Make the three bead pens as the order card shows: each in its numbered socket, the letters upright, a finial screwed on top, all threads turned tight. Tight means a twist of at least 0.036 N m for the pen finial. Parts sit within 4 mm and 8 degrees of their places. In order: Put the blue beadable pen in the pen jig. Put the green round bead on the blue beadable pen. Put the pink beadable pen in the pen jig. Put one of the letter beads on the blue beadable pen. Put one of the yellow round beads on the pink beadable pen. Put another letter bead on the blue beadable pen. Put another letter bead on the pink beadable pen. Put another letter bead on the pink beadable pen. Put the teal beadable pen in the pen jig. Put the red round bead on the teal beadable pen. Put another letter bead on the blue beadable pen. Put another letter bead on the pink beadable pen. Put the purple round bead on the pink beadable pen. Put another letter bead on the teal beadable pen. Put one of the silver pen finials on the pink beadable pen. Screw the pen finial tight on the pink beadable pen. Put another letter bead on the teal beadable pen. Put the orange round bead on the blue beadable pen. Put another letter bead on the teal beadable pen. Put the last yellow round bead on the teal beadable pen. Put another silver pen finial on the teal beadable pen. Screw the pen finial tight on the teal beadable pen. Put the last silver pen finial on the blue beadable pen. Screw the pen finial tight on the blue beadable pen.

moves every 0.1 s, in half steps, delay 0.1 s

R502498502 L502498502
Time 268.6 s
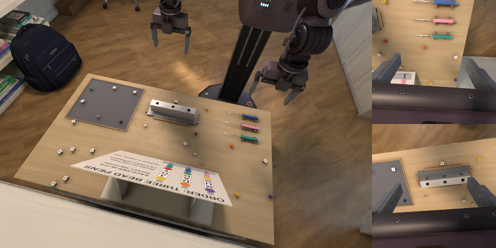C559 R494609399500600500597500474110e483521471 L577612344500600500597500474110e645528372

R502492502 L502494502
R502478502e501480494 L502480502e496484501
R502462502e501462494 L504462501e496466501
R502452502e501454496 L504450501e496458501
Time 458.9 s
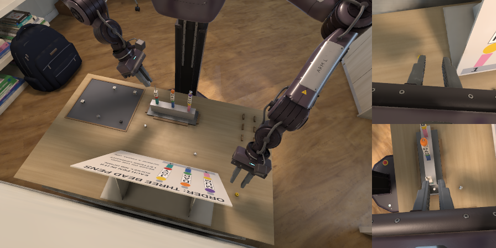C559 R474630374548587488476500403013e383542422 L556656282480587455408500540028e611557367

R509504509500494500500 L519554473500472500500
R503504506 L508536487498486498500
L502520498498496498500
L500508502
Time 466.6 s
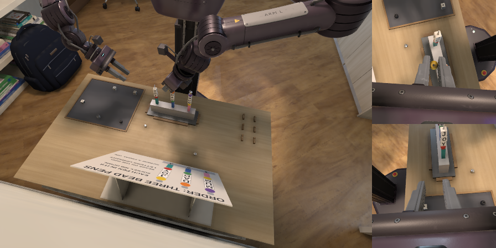C559 R447639390575564483478500402028e379551464 L487628368459587527555500584013e591544354

L458512536500524502500
L479512521500514500500
L493510509
R502498502
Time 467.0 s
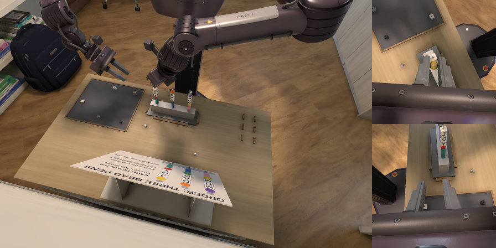C559 R446639390575564483478500402028e379551464 L479630374464587534568500574013e576545350

L502502502
hold
hold
hold
hold
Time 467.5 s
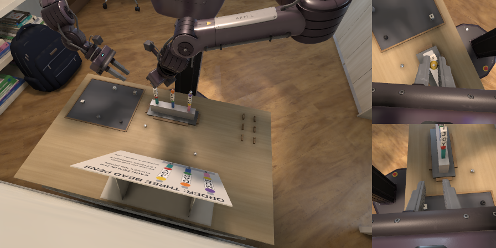C559 R446639390575564483478500402028e379551464 L479631374463587534567500574013e576546350

hold
R504498501 L506500499
hold
hold
hold
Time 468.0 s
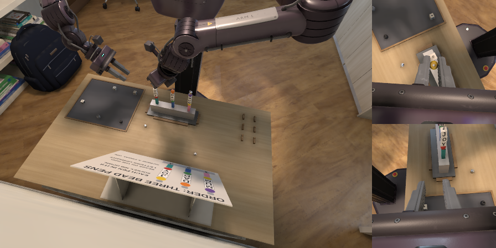C559 R447639390575564483478500402028e379551464 L479631374463587534567500574013e576546350

L500498502
L499498504
L497500506
L495500507
L495500507
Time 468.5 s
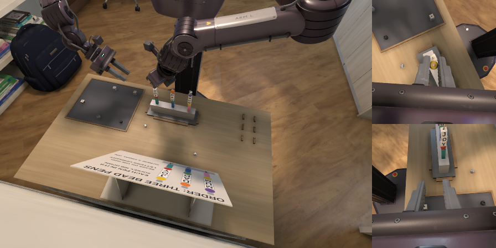C559 R447639390575564483478500402028e379551464 L479631375463587534567500574013e575546350

L495500509500502502500
L495500509
L495500507
L497504506
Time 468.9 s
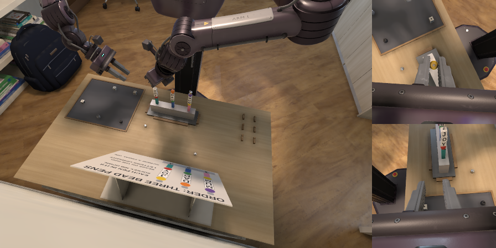C559 R447639390575564483478500402028e379551464 L477631376463586534568500573013e574547350

L499506504
L500506502
L502506502
hold
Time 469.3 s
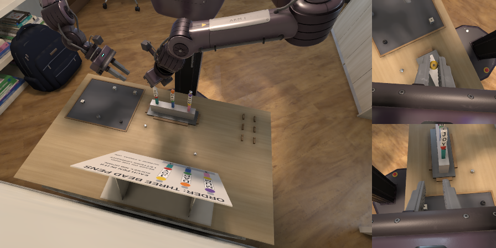C559 R447639390575564483478500402028e379551464 L476633377463586534568500573013e573548349

hold
hold
L502504502
L502508502
L502512502
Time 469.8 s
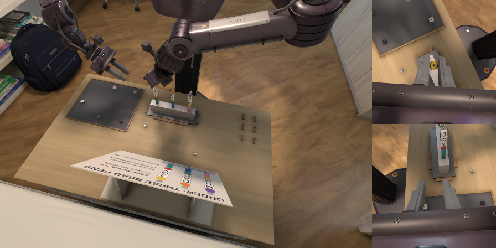C559 R447639390575564483478500402028e379551464 L476634377463586534568500573013e573548349

L502514502
L502514502
L502510502498500500515
hold
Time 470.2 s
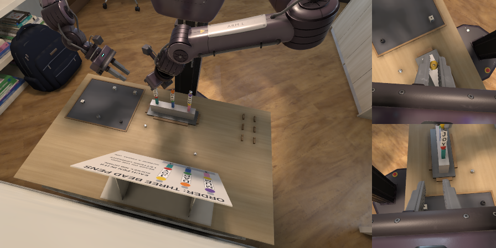C559 R447639390575564483478500402028e379551464 L476637377463586534568500573013e572550349

L502500502
hold
hold
hold
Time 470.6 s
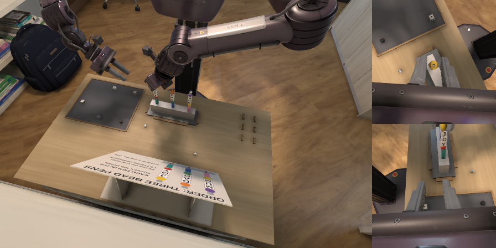C559 R447639390575564483478500402028e379551464 L476638377463587534568501573028e572550349

hold
hold
R497498490 L502488502
R491498475 L504478499500498500500
R480498454 L509474491500492498500
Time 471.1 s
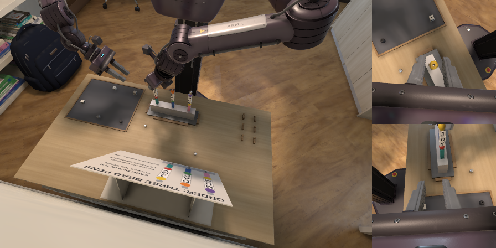C559 R446639388575564483478500402028e379551463 L476636377463587533568501573028e572550349

R469498435 L514476484499482496500
R461500416 L522488469497468492500
R455500407 L532504455495458491500
R457502407501496506500 L539520446494448489500
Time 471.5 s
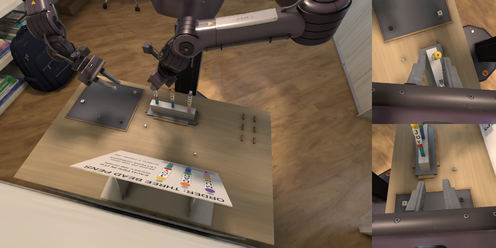C559 R438639372575564483478500402028e378550451 L480633371462589525553499585028e577547350

R469506415500492516500 L545530442494440487500
R491516433500486528500 L546534437496438484500
R518528453501480538500 L548536439498440484500e508504503
R549542473498474545500 L549536441498440484500e504506501
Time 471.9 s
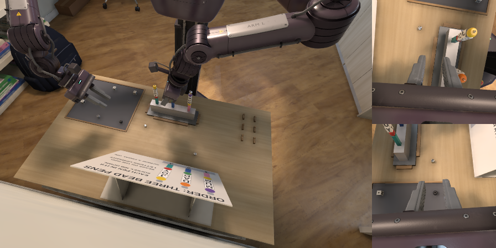C559 R433642355566575490487498401028e380549432 L489639357465593506511498599028e584550352

R571550491497472551500 L549534441500438484500
R583554499497470553500 L549536441502438486500
R585554499497470553500 L549534441504440485500
R581554499497472551500 L549534443506440485500
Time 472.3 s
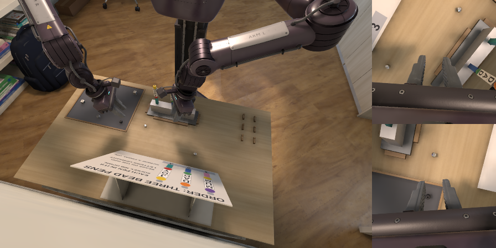C559 R449654352535594500510496401028e389547410 L500648344477597493464498593028e585552352

R572552498496476545500 L549534445506440487500
R556548499497482535500 L549534447508438487500
R540540501497486525500 L546532448511438489500
R520528501498492514500 L544534450511440490500
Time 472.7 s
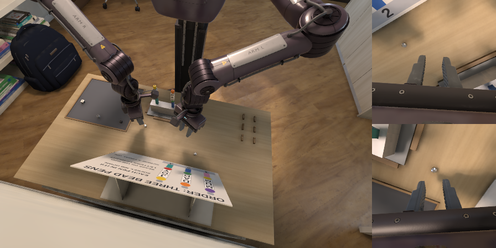C559 R463665351504600501528500404028e409550388 L510656331491599492425498566028e583556352

R506516501 L542534452511442490500
R500508502 L535534459509452493500
L528536468507462495500
L520534481506474497500
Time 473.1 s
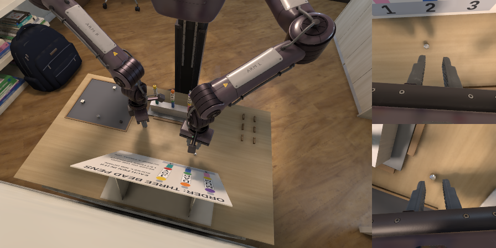C559 R465669351500600500530500405028e416553384 L519664321499600498405499531028e580561352

L509526493502488498500
L504514497500496498500
hold
hold
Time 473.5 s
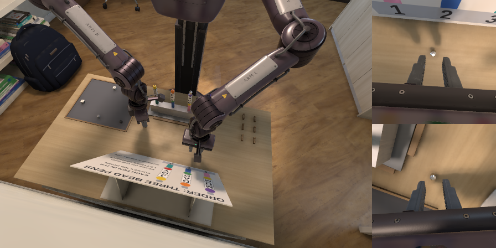C559 R465669351500600500530500405028e416553384 L521669319500600500402500522028e577565352

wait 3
R498500502 L498498502
R496500503
hold
R500498502
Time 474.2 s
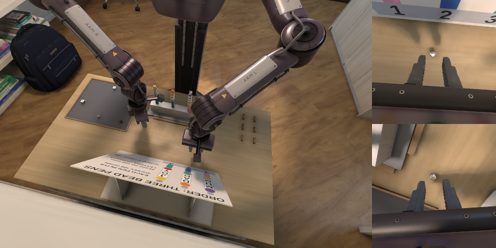C559 R464669351500600500530500405028e416553384 L521669319500600500403500522028e577565352

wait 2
R500504502
R501512504
R501524504
R503530504
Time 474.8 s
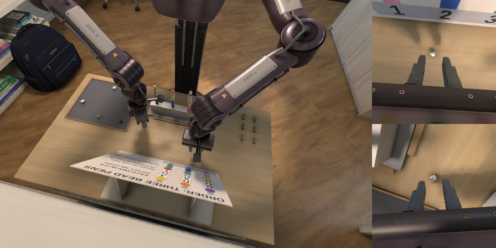C559 R465670352500600500530500405028e416554384 L521669319500600500403500522028e577565352

R503532504
R501528504
R500518502
R500510502
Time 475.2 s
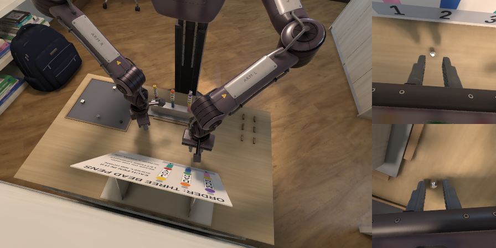C559 R465677352500600500530500404028e418558383 L521669319500600500403500522028e577565352

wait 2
R498498502500500500472
hold
R500500502
hold
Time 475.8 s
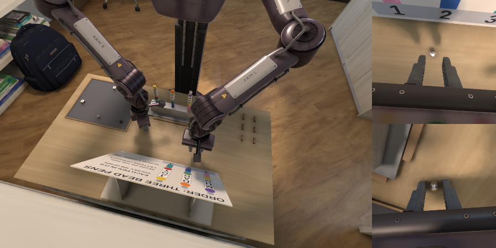C559 R465679352500600500530500405028e418559383 L521669319500600500403500522028e577565352

hold
hold
hold
hold
R500488502
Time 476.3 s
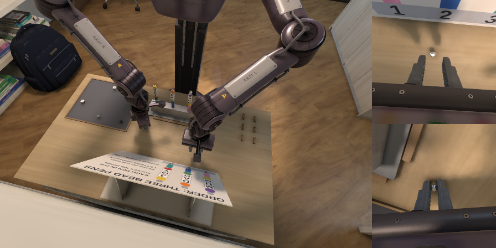C559 R465679352500600500530500405011e419559383 L521669319500600500403500522028e577565352

R500474502498498500500
R501452504498494500500
R501432508500490500500
R504414512502486500500
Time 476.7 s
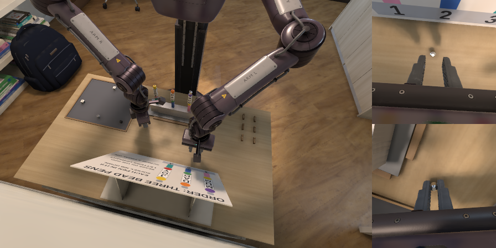C559 R465673352500600499532499405011e417556384 L521669319500600500403500522028e577565352

R506400515502480500500
R506392517500476502500e491426509
R509392519500474502500
R511398523502472500500
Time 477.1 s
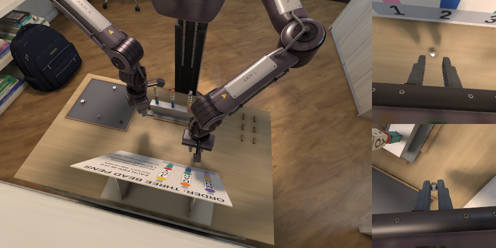C559 R466652355500600499545499411011e412541386 L521669319500600500403500522028e577565352

R514406530502472500500
R520428546500472500500
R528452557500474500500
R530480561502478500500
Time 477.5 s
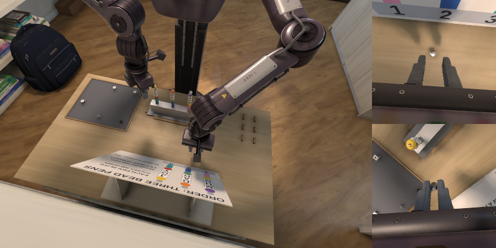C559 R470632362500600500563499423011e410529390 L521669319500600500403500522028e577565352

R528502557502482500500
R519512538500490500500
R511514521500494500500
hold
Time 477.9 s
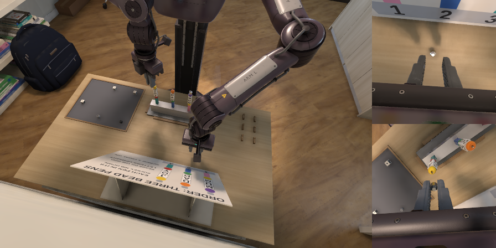C559 R475631373500600500573500432011e412528390 L521669319500600500403500522028e577565352

R501502506
R501500504
hold
hold
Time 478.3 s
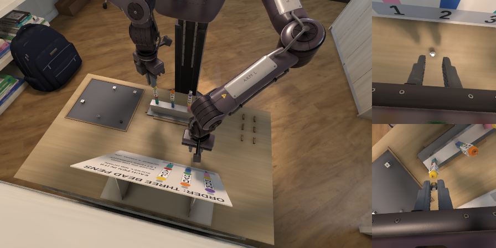C559 R476632374500600500574500432011e412528389 L521669319500600500403500522028e577565352

hold
R503500504
R505500505
R505500507
R505500509
R507502509
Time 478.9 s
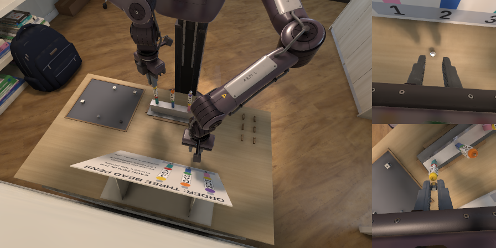C559 R476632374500600500574500432011e413529389 L521669319500600500403500522028e577565352

R507504507
R505506505
R501508504
R498508502
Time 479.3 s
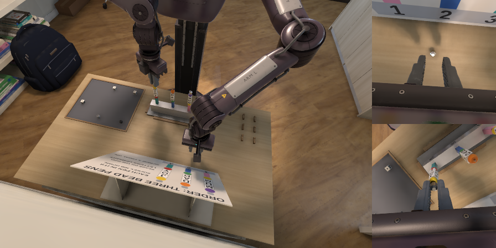C559 R478634376500600500574500433011e414529388 L521669319500600500403500522028e577565352

R500506502
R500504502
hold
hold
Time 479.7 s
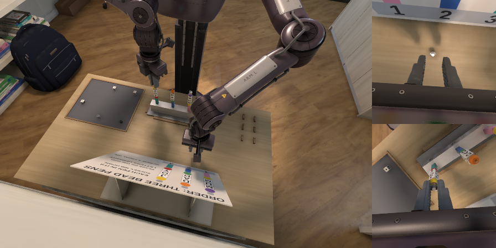C559 R478635376500600500574500432011e414530387 L521669319500600500403500522028e577565352

R498502500
R498502498500508502500
R498502498500546502500
R498502500500586500500e494514501
R498502502498602500500 Le492498497
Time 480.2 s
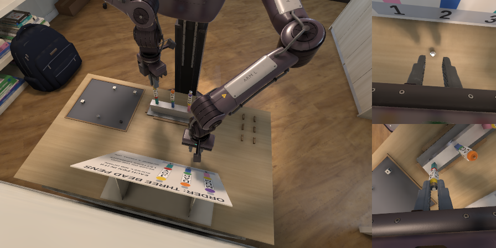C559 R478635375500600500563500422011e414531387 L521669319500600500403500522028e577565352

R498502502498606502500
R498502502500608500500
R498502502500608500500
R498500502500606500500
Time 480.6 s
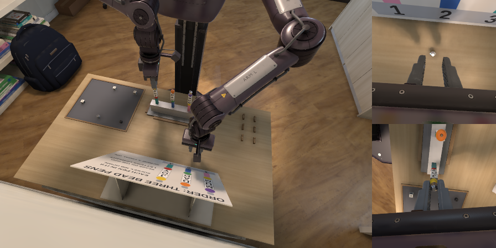C559 R478635375500600500489500401011e412535387 L521669319500600500403500523028e577564352

R500500502500606500500e500504500
R500502502500608500500e504492499
R500500502500606502500
R498500502500606500500
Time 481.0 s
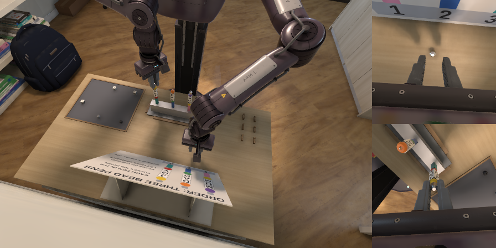C559 R478635375500600501420501440011e411537387 L521669319500600500403500522028e577564352

R498500502500606500500e502498500
R498500502500606500500e504490499
R500500502500606502500
R500500502500606502500e502504498
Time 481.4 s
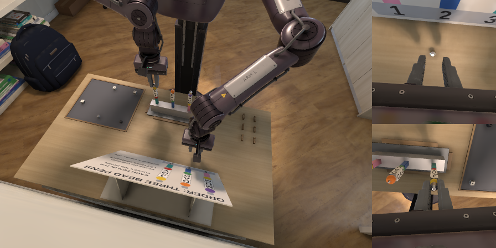C559 R477635375501600501401501517011e411537388 L521669319500600500403500522028e577564352

R500500502500606500500e504492499
R500500502500606500500
R500500502500606500500e498510500
R498500502500606500500e504494499
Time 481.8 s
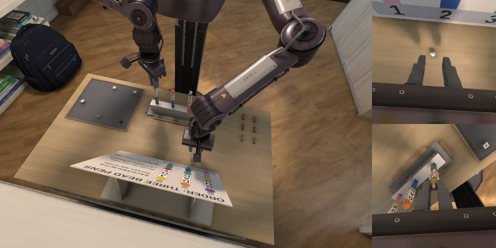C559 R478635375501600501444500583011e411538388 L521669319500600500403500522028e577564352

R498500502500606500500
R500500502500606500500e498512500
R500500502500606500500e502500500
R500500502500606500500e504492499
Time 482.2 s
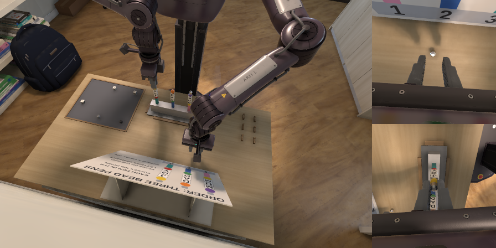C559 R477635375501600500522500598011e410538388 L521669319500600500403500522028e577564352

R500500502500606502500
R500500502500606500500
R498500502500598500500e496516501
R498500502500560500500
